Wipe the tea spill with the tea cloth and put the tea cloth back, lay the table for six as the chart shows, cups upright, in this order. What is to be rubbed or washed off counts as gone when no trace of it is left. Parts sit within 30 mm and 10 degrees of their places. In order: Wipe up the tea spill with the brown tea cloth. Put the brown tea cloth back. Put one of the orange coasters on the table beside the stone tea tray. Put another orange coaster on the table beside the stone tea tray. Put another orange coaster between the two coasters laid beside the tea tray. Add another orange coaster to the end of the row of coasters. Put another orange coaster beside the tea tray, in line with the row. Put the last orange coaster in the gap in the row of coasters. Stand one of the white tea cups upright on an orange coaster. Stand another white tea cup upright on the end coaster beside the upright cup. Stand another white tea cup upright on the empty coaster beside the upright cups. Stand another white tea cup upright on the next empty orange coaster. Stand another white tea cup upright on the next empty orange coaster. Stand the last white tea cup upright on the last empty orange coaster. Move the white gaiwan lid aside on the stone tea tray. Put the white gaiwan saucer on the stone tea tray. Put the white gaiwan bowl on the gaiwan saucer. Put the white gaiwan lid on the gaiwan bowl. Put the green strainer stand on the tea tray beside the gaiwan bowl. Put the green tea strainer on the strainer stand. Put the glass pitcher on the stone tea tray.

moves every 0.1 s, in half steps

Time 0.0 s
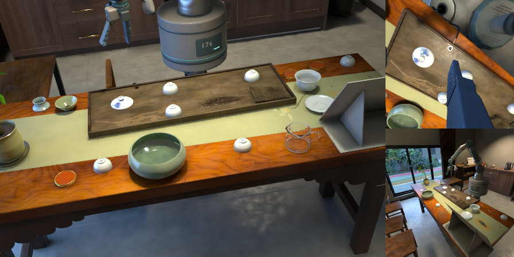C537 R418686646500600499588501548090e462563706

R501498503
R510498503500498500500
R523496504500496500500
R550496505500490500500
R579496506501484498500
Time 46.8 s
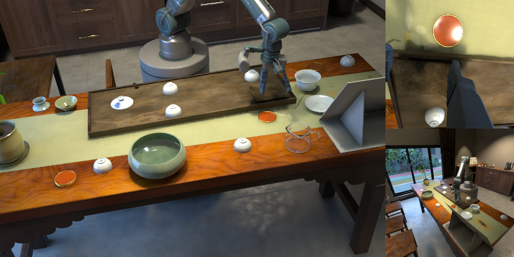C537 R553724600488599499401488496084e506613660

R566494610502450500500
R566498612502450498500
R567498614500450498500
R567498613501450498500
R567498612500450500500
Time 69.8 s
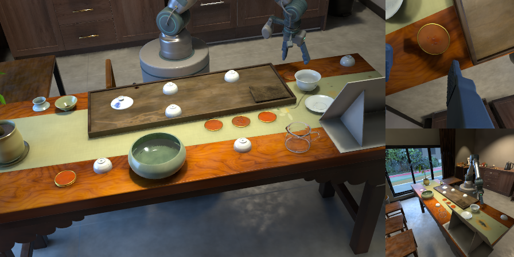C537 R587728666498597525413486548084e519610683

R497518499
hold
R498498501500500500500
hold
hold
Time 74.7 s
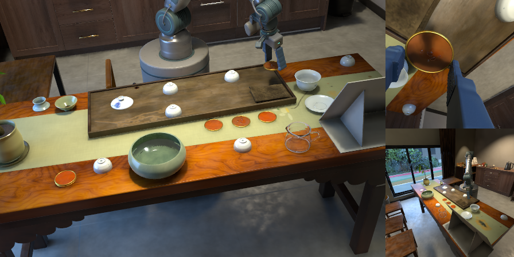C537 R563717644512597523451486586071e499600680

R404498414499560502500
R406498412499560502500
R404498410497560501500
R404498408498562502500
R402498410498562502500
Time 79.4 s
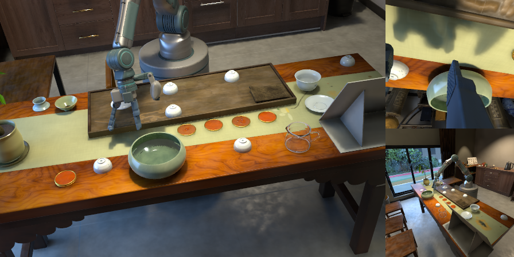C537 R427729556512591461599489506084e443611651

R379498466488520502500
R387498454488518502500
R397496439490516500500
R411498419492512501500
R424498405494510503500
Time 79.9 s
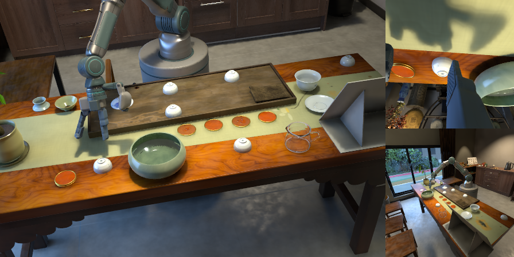C537 R401729545507588453599489494084e431621644

R433498396494506503500
R435496392494506501500
R439498400494506501500
R448496413
R463496439496504501500
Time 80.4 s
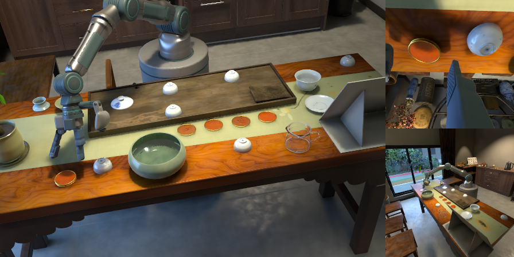C537 R383729518504587450599489489084e422644630

R477496461
R491496483
hold
hold
hold
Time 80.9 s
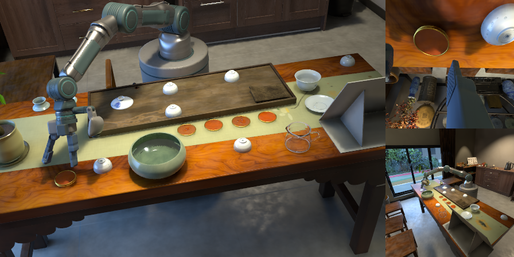C537 R380729512503586449599489488084e421651627

hold
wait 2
R503496504
R505496505
hold
hold
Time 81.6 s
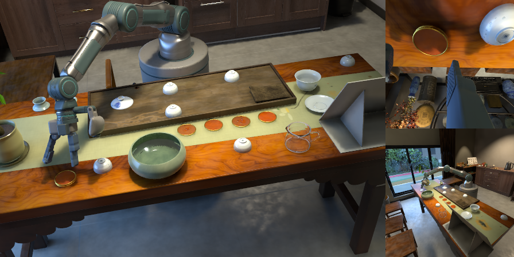C537 R380729513503586449599489488084e421650627

R500496502
hold
R500500500
R497506496
R498522488
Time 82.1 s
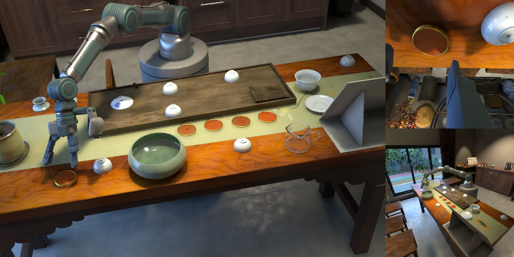C537 R380730512503586449599489488084e421652627

R497544484
R499556484
R498552488
R499536494
R498520500
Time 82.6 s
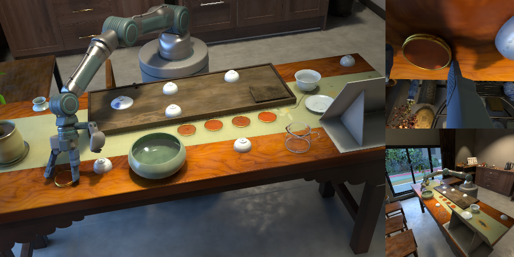C537 R379743508503586449599489488084e419663623

R498506502
hold
hold
R501496504498500500481
hold
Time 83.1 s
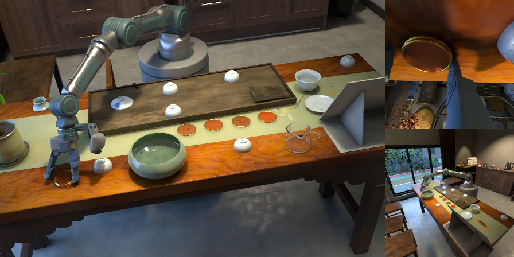C537 R379743508503586449599489488079e419663623

R501496504
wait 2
R500492502
R500486502500500500504
R501472504
R501462504
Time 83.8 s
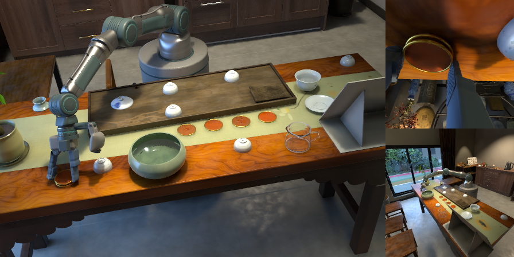C537 R379741508503586449599489488072e419662623

R501460504
R503472504
R502482502
hold
hold
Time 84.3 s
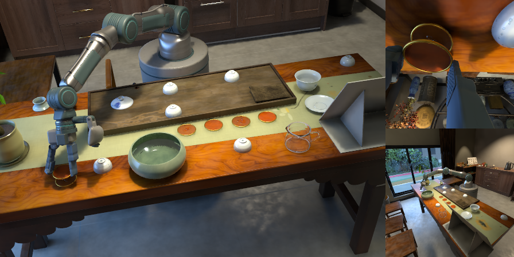C537 R379736508503586449599489488072e420660624

hold
R503486506
R508474511
R523464524500496502500
R541466543500492500500
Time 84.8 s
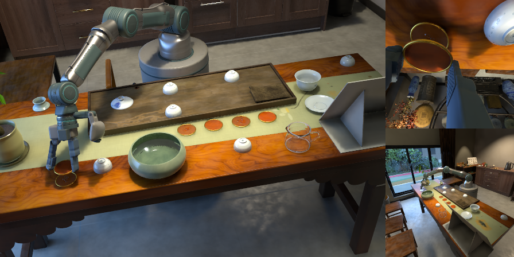C537 R380732510503586449599489488072e421655625

R562474564500488500500
R578484581502486500500
R589494591502482500500
R593496594502482500500
R594496597502482498500
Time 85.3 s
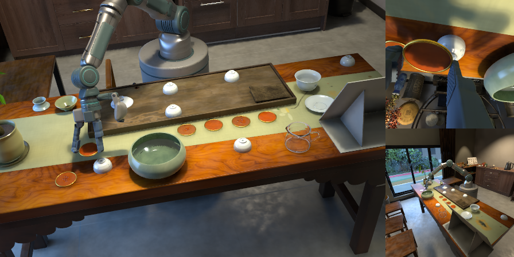C537 R402729531510585449599490502072e429629637

R597496597502482498500
R598496600502480498500
R599498601502480500500
R592504594502482500500
R582518582502484498500
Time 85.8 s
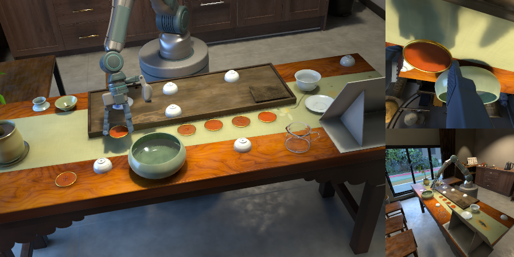C537 R425730555517586451598490517072e440612650

R560538559502488498500
R538554537500490498500
R517556519
R505546509
R501528504
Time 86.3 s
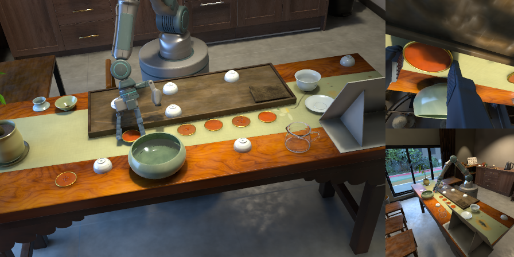C537 R432742561521586453597489522072e440614648

R502512502
hold
R502498502500500500512
hold
hold
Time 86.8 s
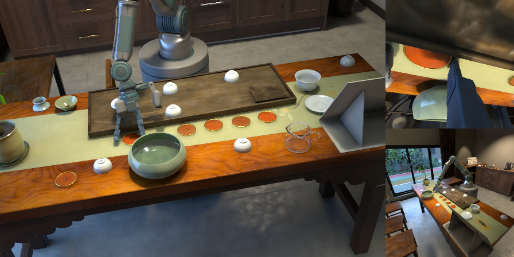C537 R432743561520586453597489522084e440615647

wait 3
R502494502
R504488503
R503474507
R501458508
R493444507500502500500
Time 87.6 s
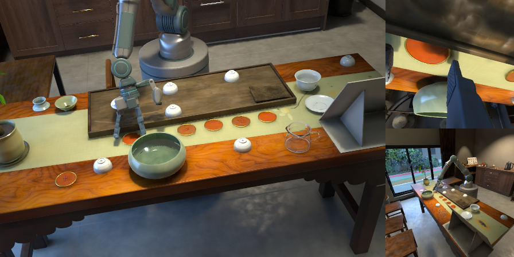C537 R433739562521586453597489522084e441612650

R482440499500504500500
R463452478500510500500
R445466453500514500500
R425482427500520500500
R413492412500524500500
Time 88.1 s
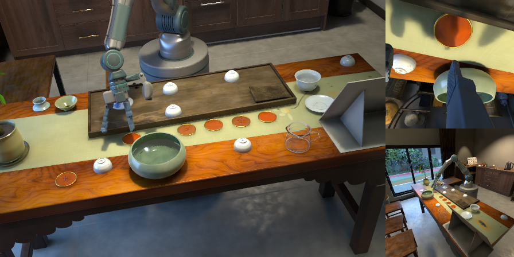C537 R422729554516586451599489513084e439612651

R408498405500526500500
R408498404498526500500
R410498406498526500500
R410496406496526500500
R411496405498526500500
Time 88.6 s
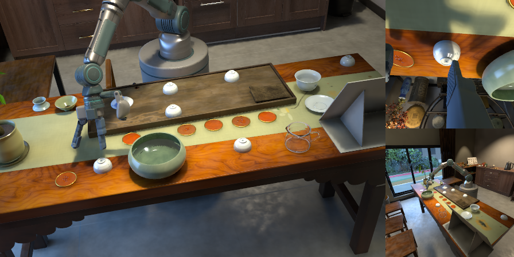C537 R399729530506586449599488491084e430628637

R413498408498524500500
R422500418498522500500
R431500429496520501500
R452498449496516501500
R471500469
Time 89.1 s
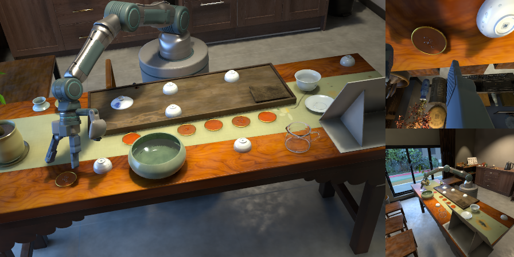C537 R380730510498586449595487473084e423651626

R489498487496504501500
hold
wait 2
R501496504500500500500
hold
hold
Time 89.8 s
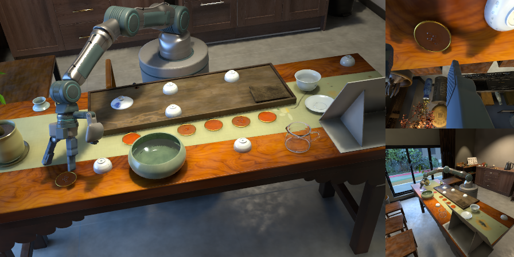C537 R378730508496586448595487472084e422654625

R500508500
R501522497
R502542493
R501552491
R499552492
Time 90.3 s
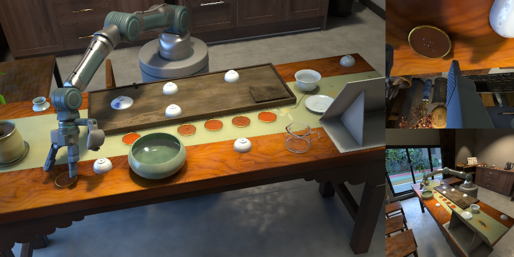C537 R378738507496586449595487472084e421660623

R496540495
R498522501
R497510503
hold
hold
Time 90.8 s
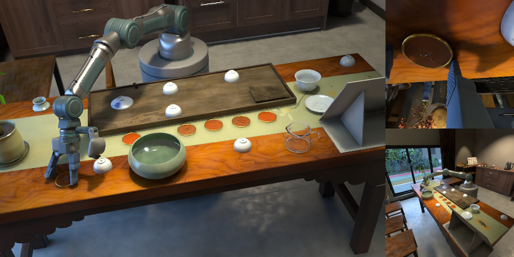C537 R378743505496585448595487472084e421664622

hold
R500504504500500500484
hold
hold
hold
hold
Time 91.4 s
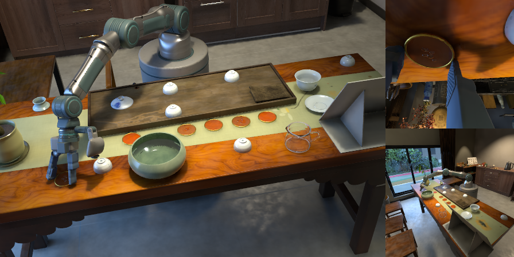C537 R376743506495585448595488471071e421664622

hold
hold
R505500502
R507494502
R505478502
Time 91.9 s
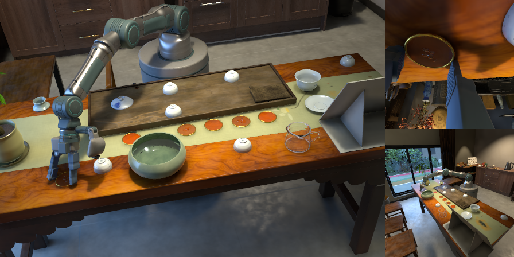C537 R378743506496586448595487472070e421664622

R503464503
R500458504
R501468504
R501484502
R501492502
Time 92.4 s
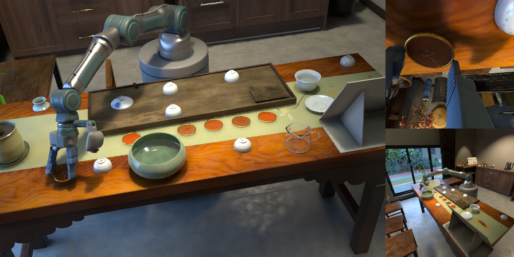C537 R377737505496585448595487472070e421661622

hold
hold
R501480504
R502464506
R509442512500498500500
R519436523500494500500
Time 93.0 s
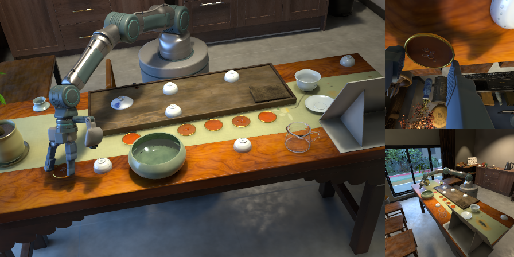C537 R378731506497585448595487472070e422658624

R541446542500488500500
R561466563500482500500
R580482583500478500500
R588490595502476499500
R595496600502474500500
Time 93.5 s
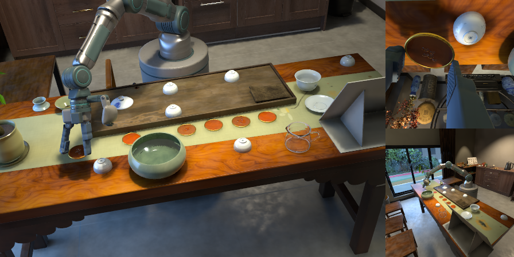C537 R393724522504585448598487487070e429632635

R596496599502472500500
R595496598502472500500
R595496598502472498500
R596498590502472498500
R565498559502480498500
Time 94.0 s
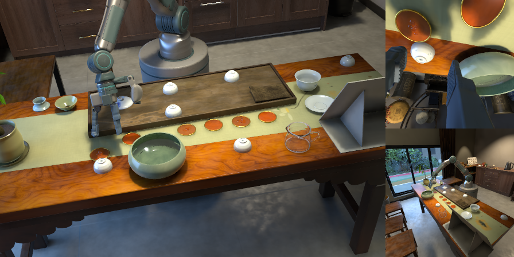C537 R417724546516585450599488510068e438614649

R529498523
hold
hold
hold
R494500500504496500516
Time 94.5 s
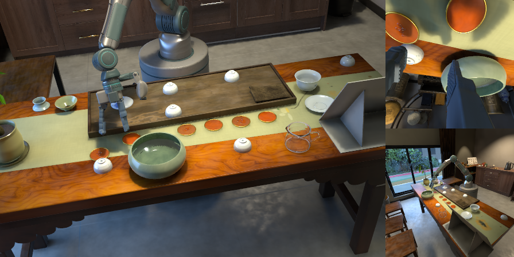C537 R421724548518586451598487514068e439613650

R484504497510492503500
R465512489520482505500
R449518483528476507500
R438522482531472506500
R440522483531472508500
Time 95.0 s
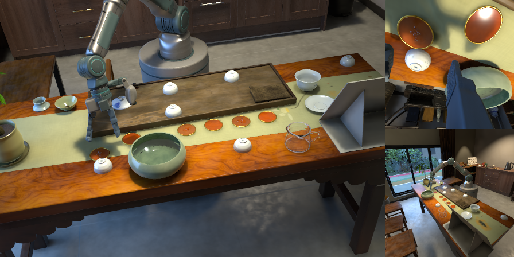C537 R411728545521593471595487527084e432624640

R455514490525480506500
R473508494515488504500
R487500500508494502500
hold
hold
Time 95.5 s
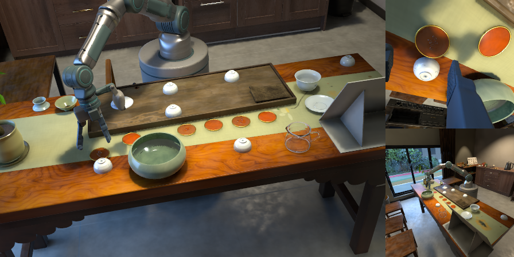C537 R404730543521597486592485535084e428635633

hold
R504508501
R504522501
R506544502
R508558503
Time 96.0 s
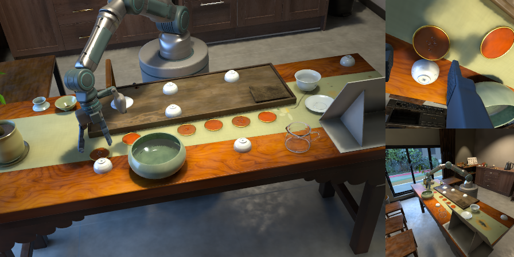C537 R405735543520597486592486535084e428636632

R506558502
R502542501
R497522501
R497510501
hold
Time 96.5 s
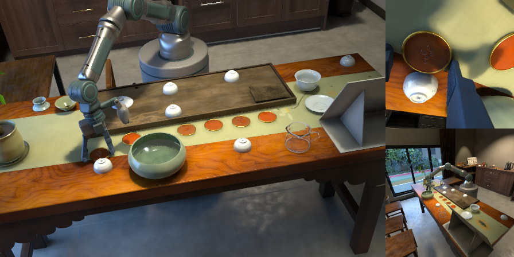C537 R405744543521597486592486535084e427641629

hold
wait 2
R499502502499500502483
hold
hold
R499502502498500499500
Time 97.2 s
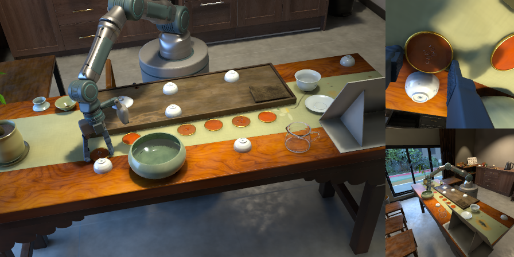C537 R404744542519597485593487535071e428640629

hold
R505504504
R505502504
R505498504
R505486504
R505470504
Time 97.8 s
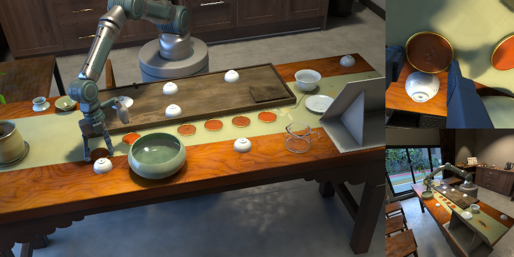C537 R405744542520597485593486535071e428640630

R501460503
R499464502
R501478503
hold
R501494503
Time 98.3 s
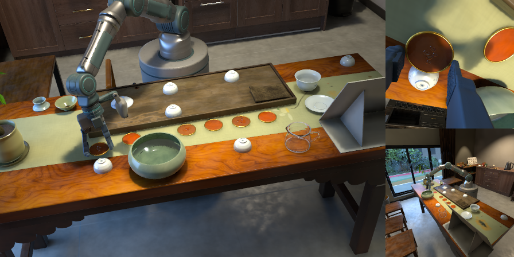C537 R405738542520597485593486535070e428637631

hold
hold
R501482503
R502464505
R512444515
R525438532500498500500
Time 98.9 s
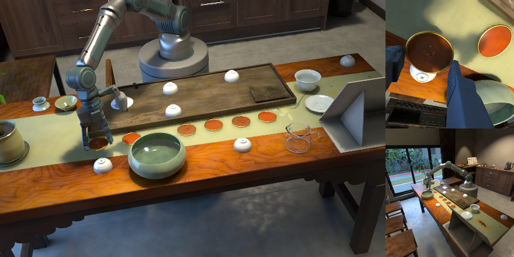C537 R406731544520597485593486535070e429634633

R546448556500496500500
R564466578502494501500
R582484585502492501500
R595492578502492501500
R610496560501490498500
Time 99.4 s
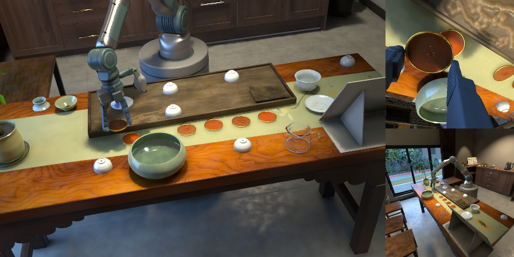C537 R425725562520597486591487540070e439616646

R619496542501488498500
R625498529501486498500
R622502522501488498500
R607516518501490498500
R585538514501490498500
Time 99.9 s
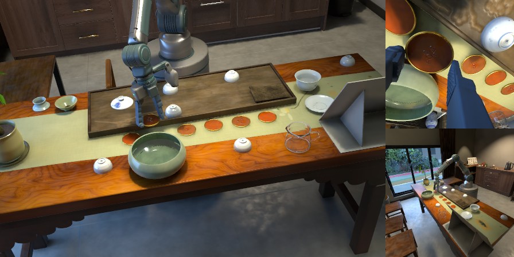C537 R454728568522597488586486549070e452609650

R553564507
R527578506
R509570505
R503550504
R499524502
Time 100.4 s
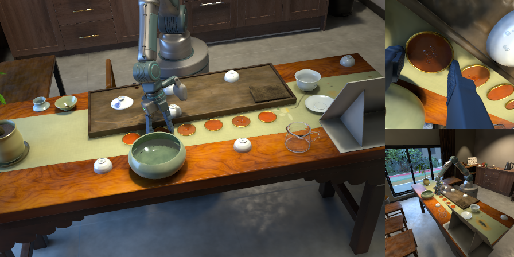C537 R459744568523597489585485551070e454615643

R499510502499500502500
hold
R503500504500500500513
R501500503
hold
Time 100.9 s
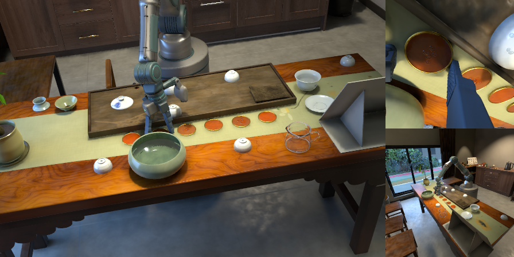C537 R459745568522597489585487551083e454616642

hold
hold
hold
R501494503
R503488504
R503474504
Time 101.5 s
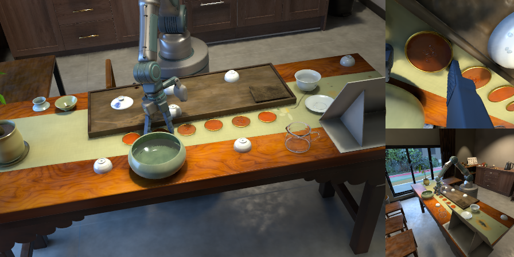C537 R459744568522597489585486551084e454615642

R502458505
R499438506
R497426510500498500496
R497422521503496506500
R498430540508490514500
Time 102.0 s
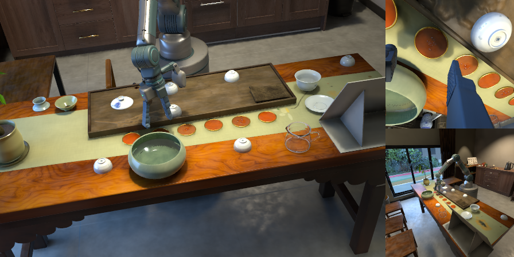C537 R459728571520597490585488552080e456609651

R505448572515482525500
R506470597521474534500
R509486599524470540500
R507494585526468542500
R507498560527468543500
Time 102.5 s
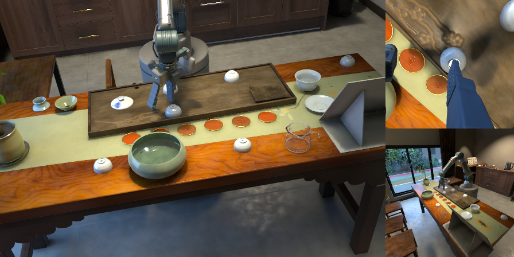C537 R460723592490599509572501569080e464602661

R506498541527466544500
R507496527528466545500
R507494520528466547500
R508492517529466546500
R507492517528466546500
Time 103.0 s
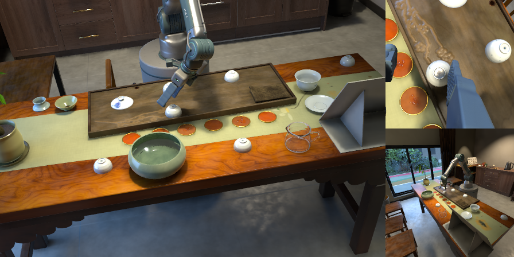C537 R461722598449583522547505588080e476607654

R508492516526468545500
R509492516525468543500
R509492514523470540500
R507492512523474536500
R505494511517480528500
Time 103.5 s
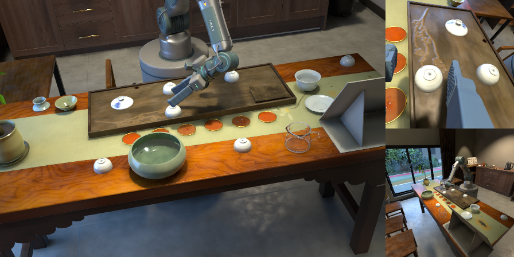C537 R463720600421558520524500597080e490615648

R504496507510486518500
R501496504504494510500
hold
hold
R500498502
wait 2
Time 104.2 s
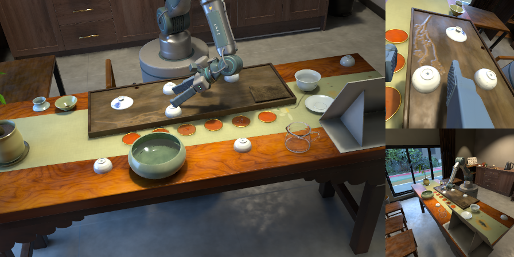C537 R464720601415550518519497598080e493617646

hold
R498500502
hold
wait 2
R494510503
R488526503
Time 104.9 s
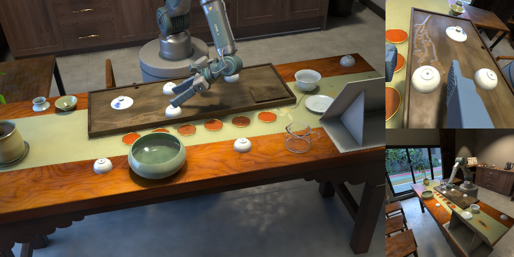C537 R464721601415550518519497598080e493617646

R481546506
R477558507
R482554502
R490538499
R496520498
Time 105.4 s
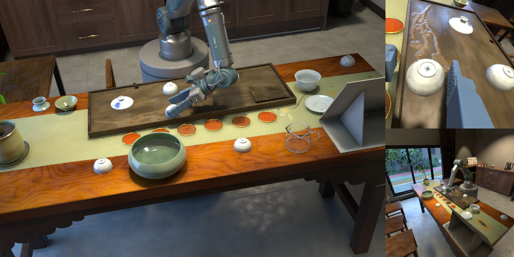C537 R459733601415550518519497598080e494624640

R498510500
hold
hold
R500498502502500500471
hold
